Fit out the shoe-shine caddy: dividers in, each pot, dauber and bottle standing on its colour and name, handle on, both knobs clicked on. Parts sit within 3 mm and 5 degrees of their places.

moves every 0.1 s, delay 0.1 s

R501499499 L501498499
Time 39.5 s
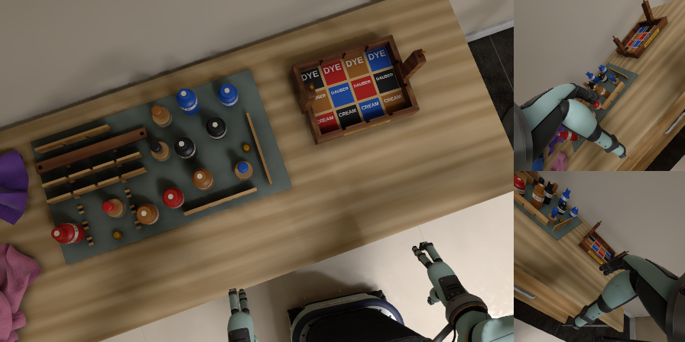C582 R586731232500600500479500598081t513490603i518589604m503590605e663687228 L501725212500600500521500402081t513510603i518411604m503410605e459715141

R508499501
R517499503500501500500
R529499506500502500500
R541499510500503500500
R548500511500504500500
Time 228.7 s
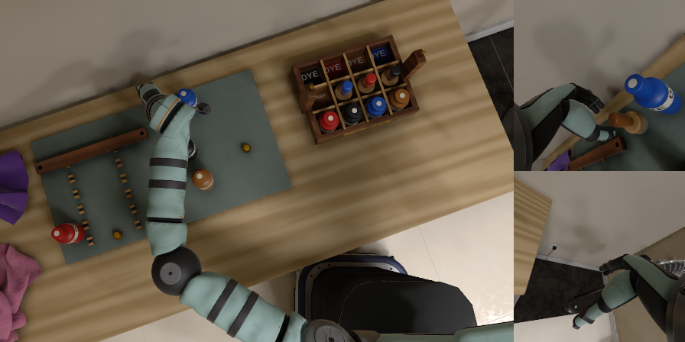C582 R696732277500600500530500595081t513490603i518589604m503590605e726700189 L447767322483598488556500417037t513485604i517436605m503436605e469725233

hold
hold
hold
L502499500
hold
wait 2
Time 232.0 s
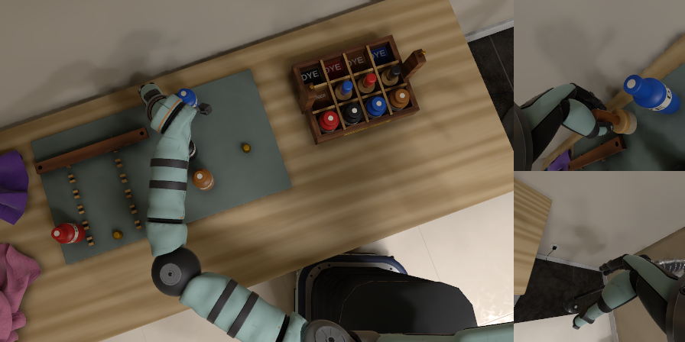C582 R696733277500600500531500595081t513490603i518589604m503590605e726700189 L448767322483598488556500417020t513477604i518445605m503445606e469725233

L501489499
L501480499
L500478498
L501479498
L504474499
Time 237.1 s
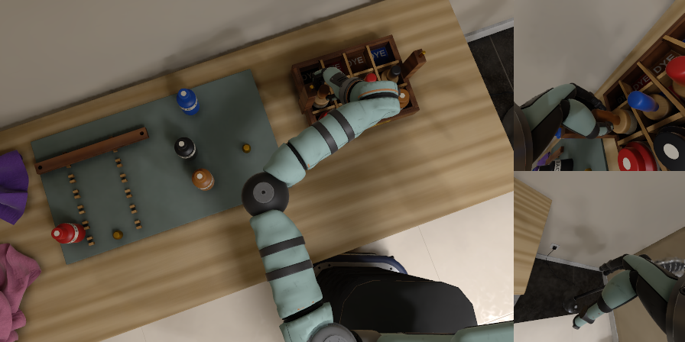C582 R696733277500600500530500595081t513490603i518589604m503590605e726700189 L545772333480597490555503416019t513477604i518445605m504446606e510729268

L499511498t500494499i500503499
L499504498t500498500i500501500m500501500
Lt500501500i500499500m500499500
Lt500501500i500499500m500498500
Lt500502500i500498500m500498500
L499499499t500503500i500497500m500497500
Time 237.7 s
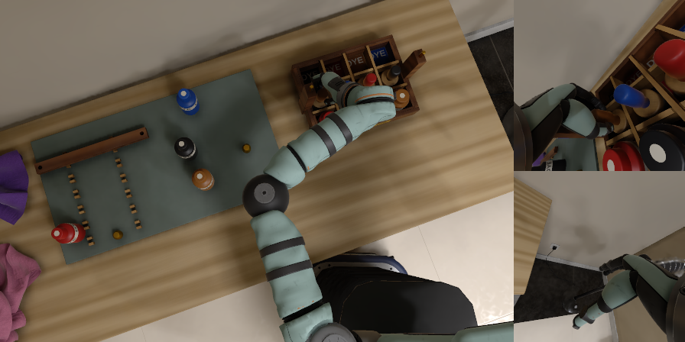C582 R696733277500600500531500595081t513490603i518589604m503590605e726700189 L545776333480597490555503416023t513479604i518444605m504444606e510731267

Lt500506500i500494500m500493500
Li500494500m500493500
hold
hold
Lm500500499
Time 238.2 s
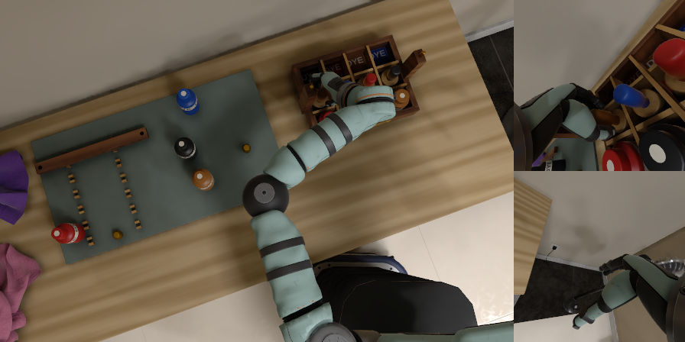C582 R696733277500600500531500595081t513490603i518589604m503590605e726700189 L545777333480597490555503416035t513485604i518437605m504437605e510731267

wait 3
L499488499
L499477499
L499470499
L500468498
L500472498
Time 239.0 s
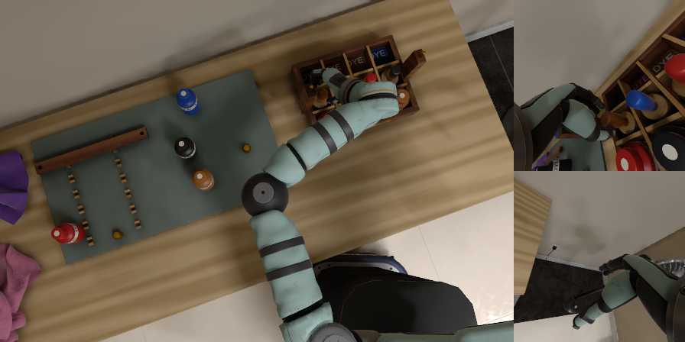C582 R696733277500600500530500595081t513490603i518589604m503590605e726700189 L545767333480597490555503416036t513485604i518437605m504437605e510725268

L499478499
L497476499500501499500
L495468499500503499500t500502500i500498500m500498500
L489460498500505498500
L481456497501506497500i500498500
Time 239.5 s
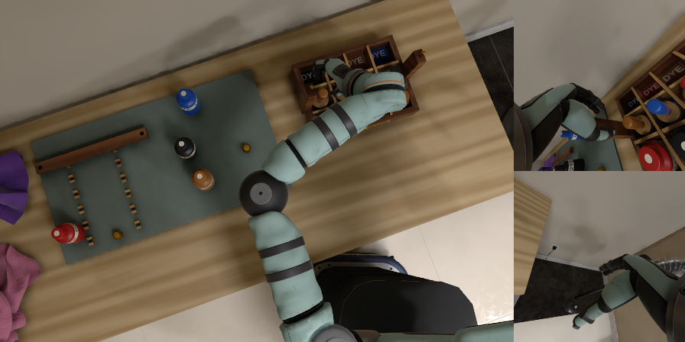C582 R696733277500600500530500595081t513490603i518589604m503590605e726700189 L544752333481598491552502415037t513485604i518436605m504436605e507717267

L474465497501506497500e480492491
L470476498500505498500t500501500e480499490
L474488498500504499500
L479495498500503499500
L475498498500504498500
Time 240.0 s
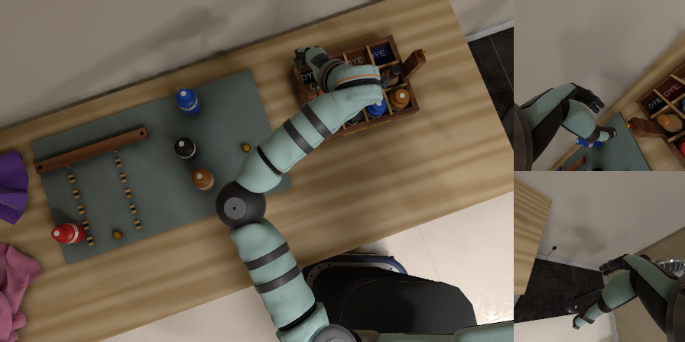C582 R696733277500600500531500595081t513490603i518589604m503590605e726700189 L531738332484599493544501410040t513487604i518435605m504435605e496715262

L468500498501505497500
L458505497501507497500
L450509497501509496500
L448512497501509496500
L449515497501509496500
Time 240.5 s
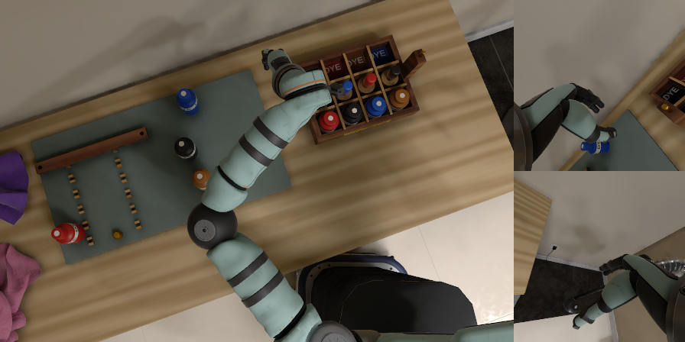C582 R696733277500600500530500595081t513490603i518589604m503590605e726700189 L510742332490599496531500405040t513487604i518435605m504435605e481720249

L450517497501509496500
L450518497501509496500
L451518497501508497500
L451519497501508497500
L454519497501507497500
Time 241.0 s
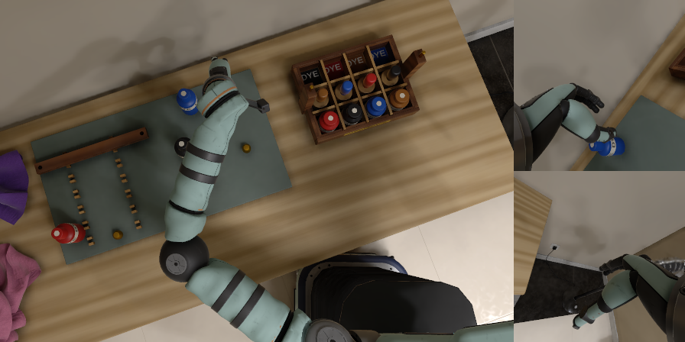C582 R696732277500600500530500595081t513490603i518589604m503590605e726700189 L482752331497600499515499401040t513487604i518435605m504435605e471725237

L459516497501505498500
L469512497501503499500
L479508498500502500500
L490503499
hold
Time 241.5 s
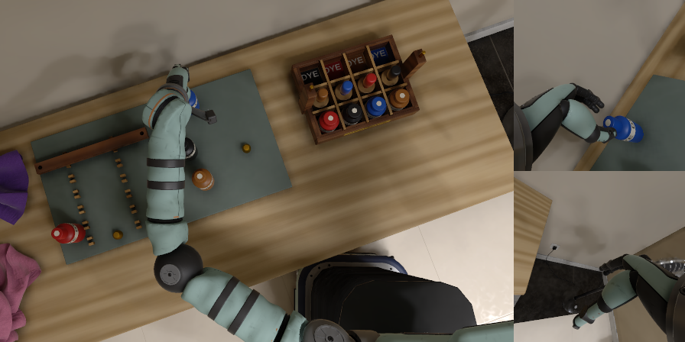C582 R696732277500600500531500595081t513490603i518589604m503590605e726700189 L465760330500600500508500400040t513487604i518435605m504435605e470728234

hold
hold
L500498498
L500501498
L500507499
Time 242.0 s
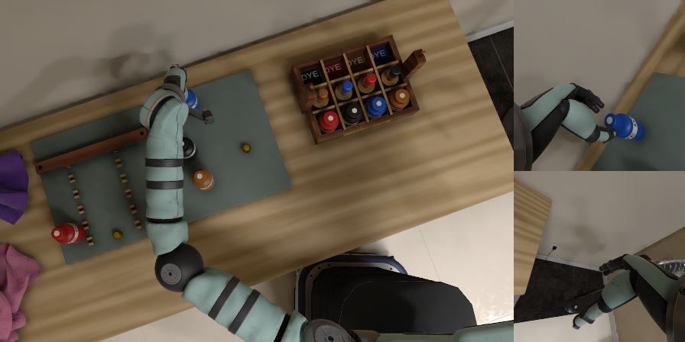C582 R696732277500600500530500595081t513490603i518589604m503590605e726700190 L464760330500600500508500400040t513487604i518435605m504435605e470728234

L501512499
L501513499501500500500
L501512499t500499500i500501500
L500512498t500494500i500504500m500501500
L500508498t500498500i500502500m500502500
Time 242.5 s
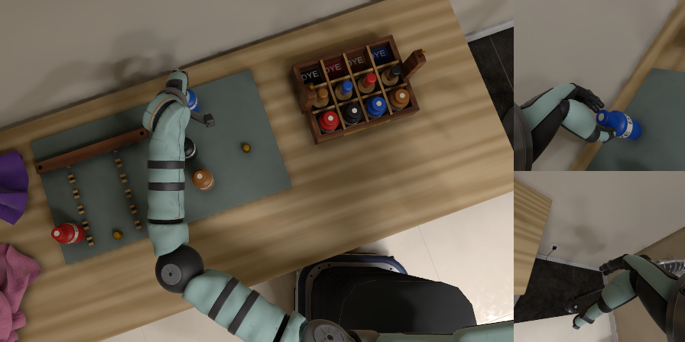C582 R696732277500600500530500595081t513490603i518589604m503590605e726700190 L465767330500600500508500400039t513487604i518435605m504435605e470732233

Lt500497500i500502500m500501500
Lt500494499i500504499m500503500
Lt500497500i500504500m500504500
Lt500496500i500504500m500504500
Li500503500m500504500
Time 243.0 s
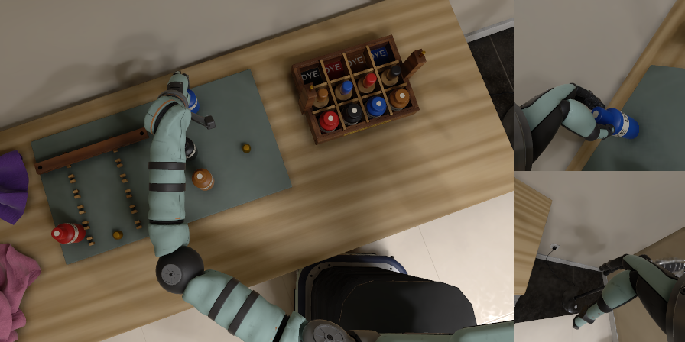C582 R696732277500600500531500595081t513490603i518589604m503590605e726700190 L465769330500600500508500400028t513480604i518440605m504439605e470732233

Lt500497500i500504500m500504500
Lt500497500i500504500m500504500
Lt500499500i500504500m500504500
Lt500501500i500499500m500504500
Lm500504500
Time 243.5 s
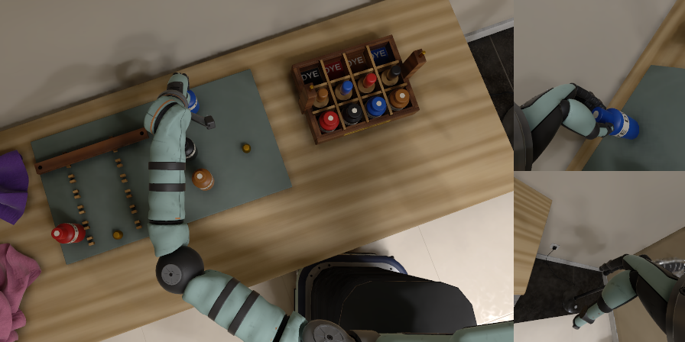C582 R696732277500600500530500595081t513490603i518589604m503590605e726700190 L464769330500600501508501400022t513479605i518444605m504444605e470732233

Lt500497500i500502500m500499500
Lt500492498i500505499m500500499
L501497499t500493499
L501488499t500495499i500503499
L500478499i500504499m500502500
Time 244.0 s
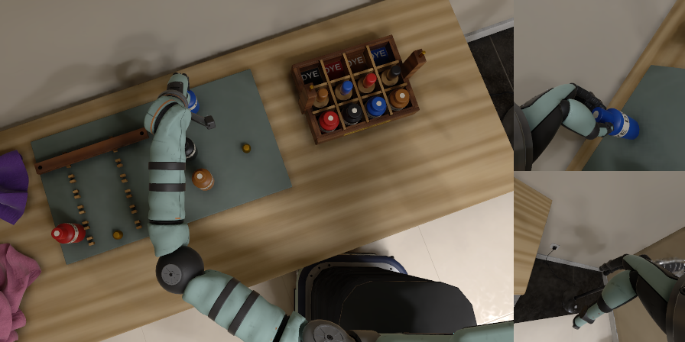C582 R696732277500600500530500595081t513490603i518589604m503590605e726700190 L465768330500600500508500400021t513478604i518445605m504444605e470731233

L500475498t501494499
L501477498
L501485499t501493498i499505499m500502499
Lt501492498i499506499m500503499
hold
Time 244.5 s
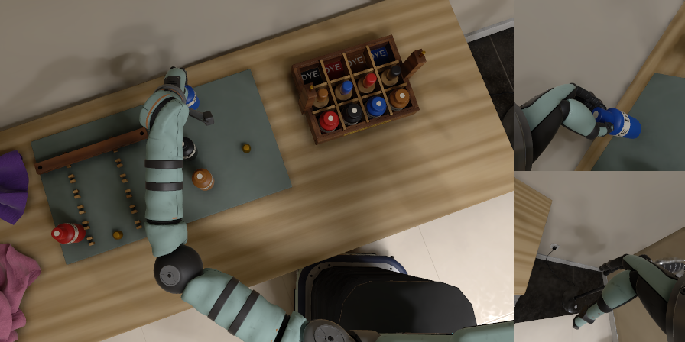C582 R696732277500600500531500595081t513490603i518589604m503590605e726700189 L465759330500600501508501400021t513478604i518445605m504445605e470728234

hold
hold
hold
L501498498
hold
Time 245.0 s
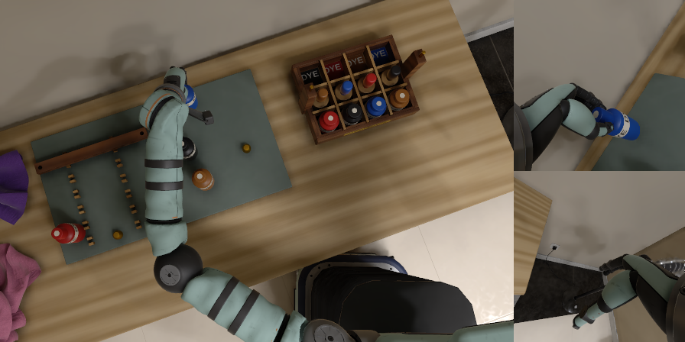C582 R696732277500600500530500595081t513490603i518589604m503590605e726700189 L465759330500600500508500400020t513478604i518445606m503445605e470728234

hold
L511496501
L523495504500501500500
L536494508500502500500
L546493511500502499500
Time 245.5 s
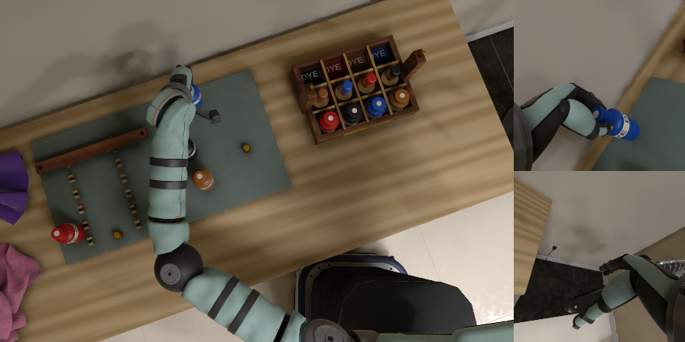C582 R696732277500600500531500595081t513490603i518589604m503590605e726700190 L471758331500600500507500400020t513478604i518445606m503445605e471728236

L551492512500502499500
L552492512501503500500
L552492512501503500500
L552492511500503500500
L552492512500503500500
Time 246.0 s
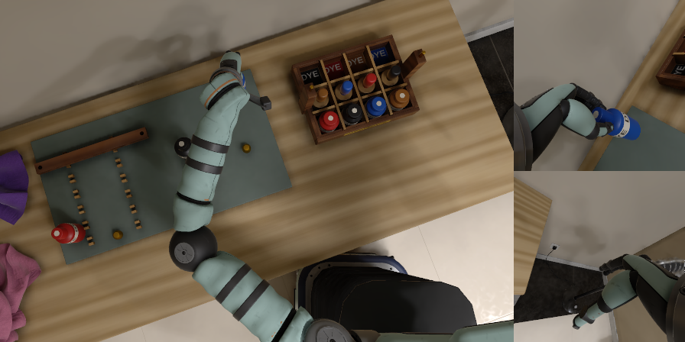C582 R696733277500600500531500595081t513490603i518589604m503590605e726700189 L499755338500600501502501400020t513478604i518445606m503445605e480729247

L552492512501504499500
L552492512501504499500
L552493512501504499500
L552492512501503500500
L551492511500503500500
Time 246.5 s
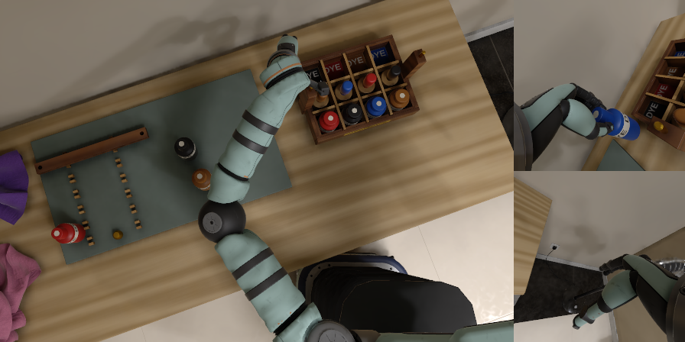C582 R696733277500600500531500595081t513490603i518589604m503590605e726700189 L528752346501600501495501400020t513478604i518445606m503445605e495729260

L552492511501504500500
L552492512501504500500
L551493512501503499500
L551493512501503499500
L551492512501503500500
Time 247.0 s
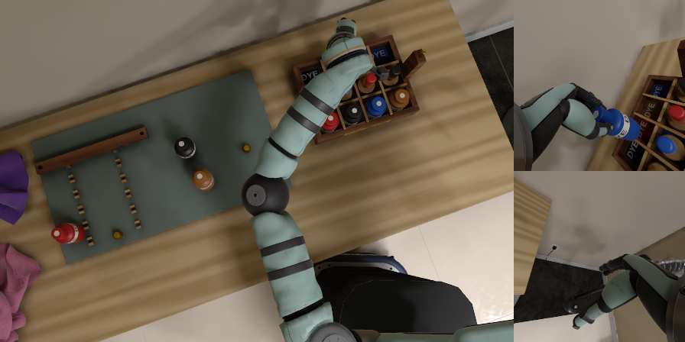C582 R696733277500600500531500595081t513490603i518589604m503590605e726700189 L558749354501600502489502401020t513478604i518445606m503445605e517725270

L550492511501502500500
L545494509501502500500t500493498i500506498
L537497508
L523504505501501499500
L511511502
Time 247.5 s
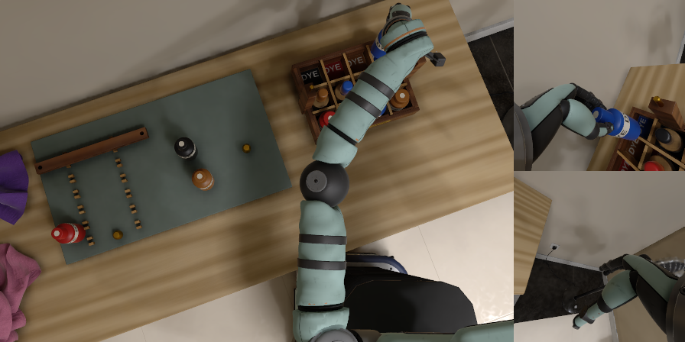C582 R697733277500600500531500595081t513490603i518589604m503590605e726700189 L582747360501600502485502401021t513478604i518445605m503445605e542719273

L503513500
L499512499
L498506498
L499501497
hold
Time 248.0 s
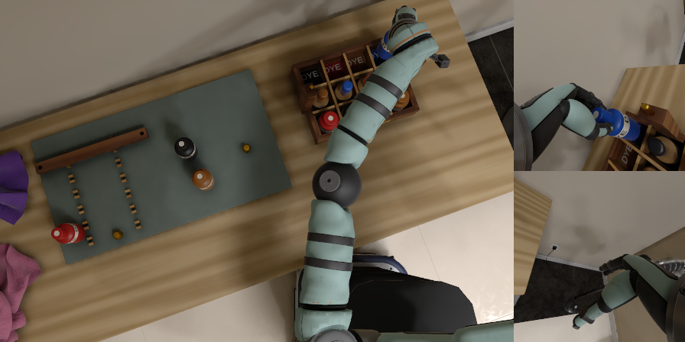C582 R696733277500600500530500595081t513490603i518589604m503590605e726700189 L584753361501600502485503401021t513478604i518445605m503445605e543721273

hold
L498498498500500500500
hold
L499500498
L498503498500500501500
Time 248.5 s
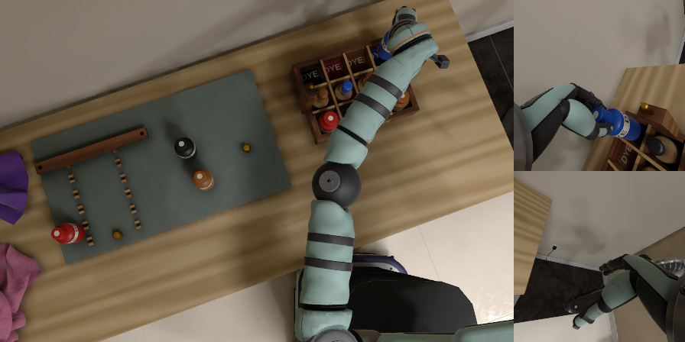C582 R696733277500600500531500595081t513490603i518589604m503590605e726700189 L584754361501600502485502401021t513478604i518445605m503445605e543721273

L497506498
L497507498500500501500
L497510498
L498515498
L499517498
